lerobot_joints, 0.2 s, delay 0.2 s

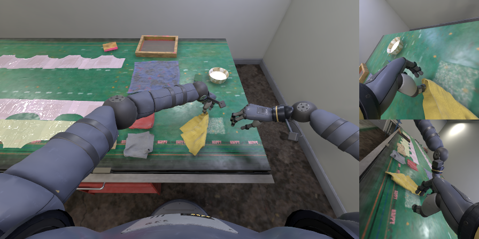R joints 28 68 -46 99 123 -46 -74, 469 -258 962, 11 31 -94, 32 89 33, 32, tips 15 23 125, 24 70 126, 6 71 125, -10 40 66, -21 40 60. L joints 68 -7 -93 49 58 -44 28, 612 -146 893, -4 3 -100, -79 61 5, 26, tips 15 -26 124, 24 -67 125, 6 -68 125, -10 -40 66, -21 -39 59. Torso joints 800. Base. Head 0 55. Camera 122 -1 1500, 57 0 -82, 0 -100 0
{"right_j1.pos": 27.7, "right_j2.pos": 68.1, "right_j3.pos": -46.0, "right_j4.pos": 99.0, "right_j5.pos": 122.6, "right_j6.pos": -46.2, "right_j7.pos": -73.5, "right_grip.pos": 33, "right_thumb_x.pos": 14.5, "right_thumb_y.pos": 23.5, "right_thumb_z.pos": 124.5, "right_index_x.pos": 23.7, "right_index_y.pos": 70.1, "right_index_z.pos": 125.6, "right_middle_x.pos": 6.4, "right_middle_y.pos": 70.7, "right_middle_z.pos": 125.0, "right_ring_x.pos": -9.8, "right_ring_y.pos": 40.0, "right_ring_z.pos": 66.1, "right_little_x.pos": -21.3, "right_little_y.pos": 39.5, "right_little_z.pos": 59.5, "left_j1.pos": 68.0, "left_j2.pos": -6.6, "left_j3.pos": -93.1, "left_j4.pos": 48.5, "left_j5.pos": 57.7, "left_j6.pos": -44.0, "left_j7.pos": 28.3, "left_grip.pos": 27, "left_thumb_x.pos": 15.0, "left_thumb_y.pos": -26.2, "left_thumb_z.pos": 124.1, "left_index_x.pos": 23.7, "left_index_y.pos": -67.0, "left_index_z.pos": 125.4, "left_middle_x.pos": 6.5, "left_middle_y.pos": -67.7, "left_middle_z.pos": 124.9, "left_ring_x.pos": -9.6, "left_ring_y.pos": -40.0, "left_ring_z.pos": 66.2, "left_little_x.pos": -21.3, "left_little_y.pos": -38.7, "left_little_z.pos": 59.4, "t1.pos": 799.7, "forward.pos": 0.0, "left.pos": 0.0, "turn_left.pos": 0.0, "pan.pos": 0.0, "tilt.pos": 55.0}

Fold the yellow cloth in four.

{"right_j1.pos": 30.1, "right_j2.pos": 68.0, "right_j3.pos": -48.4, "right_j4.pos": 101.5, "right_j5.pos": 116.8, "right_j6.pos": -45.4, "right_j7.pos": -67.3, "right_grip.pos": 38, "right_thumb_x.pos": 14.6, "right_thumb_y.pos": 21.1, "right_thumb_z.pos": 124.5, "right_index_x.pos": 23.7, "right_index_y.pos": 72.2, "right_index_z.pos": 125.6, "right_middle_x.pos": 6.3, "right_middle_y.pos": 72.8, "right_middle_z.pos": 124.9, "right_ring_x.pos": -9.8, "right_ring_y.pos": 40.0, "right_ring_z.pos": 66.1, "right_little_x.pos": -21.1, "right_little_y.pos": 39.5, "right_little_z.pos": 59.7, "left_j1.pos": 71.0, "left_j2.pos": -2.1, "left_j3.pos": -91.4, "left_j4.pos": 56.8, "left_j5.pos": 58.3, "left_j6.pos": -48.1, "left_j7.pos": 29.1, "left_grip.pos": 27, "left_thumb_x.pos": 15.0, "left_thumb_y.pos": -26.4, "left_thumb_z.pos": 124.1, "left_index_x.pos": 23.7, "left_index_y.pos": -67.6, "left_index_z.pos": 124.9, "left_middle_x.pos": 6.3, "left_middle_y.pos": -68.4, "left_middle_z.pos": 125.1, "left_ring_x.pos": -9.7, "left_ring_y.pos": -40.4, "left_ring_z.pos": 66.0, "left_little_x.pos": -20.9, "left_little_y.pos": -38.9, "left_little_z.pos": 59.2, "t1.pos": 799.6, "forward.pos": 0.0, "left.pos": 0.0, "turn_left.pos": 0.0, "pan.pos": 0.0, "tilt.pos": 55.0}
